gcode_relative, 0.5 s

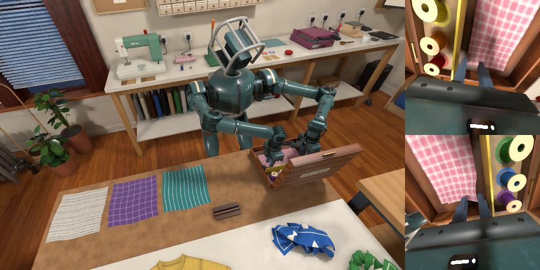R 456 64 54, 0 0 -100, 100 0 0, 24. L 459 256 53, 0 1 -100, -100 0 0, 26. Base. Camera 979 -374 864, -71 13 -69, 24 97 -6

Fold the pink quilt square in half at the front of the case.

T1 G91 G1 X-7.1 Y-0.1 Z51.4 A0.1 B0.1 C-0.4 S40.3
T2 G91 G1 X-7.0 Y0.2 Z51.4 A-0.1 B-0.1 C0.0 S40.1
